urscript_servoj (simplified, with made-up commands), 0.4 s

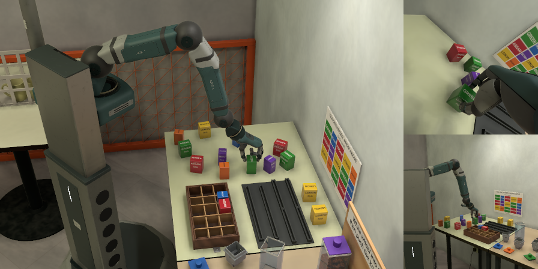R joints 51 66 100 -23 -3, 427 -425 62, -2 -2 -100, 67 -75 1, 22, tips 15 21 124, 15 72 125, 6 44 66. Torso joints 777. Base. Camera -827 -1345 1356, 58 55 -60, 68 -73 -2
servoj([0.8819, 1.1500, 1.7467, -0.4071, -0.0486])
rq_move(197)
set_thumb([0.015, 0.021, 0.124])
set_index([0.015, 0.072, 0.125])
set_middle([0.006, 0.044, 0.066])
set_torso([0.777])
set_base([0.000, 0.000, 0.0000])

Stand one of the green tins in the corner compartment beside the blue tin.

servoj([0.8498, 1.1590, 1.7765, -0.5161, -0.4999])
rq_move(237)
set_thumb([0.015, 0.026, 0.123])
set_index([0.016, 0.066, 0.124])
set_base([0.000, 0.000, -0.0002])
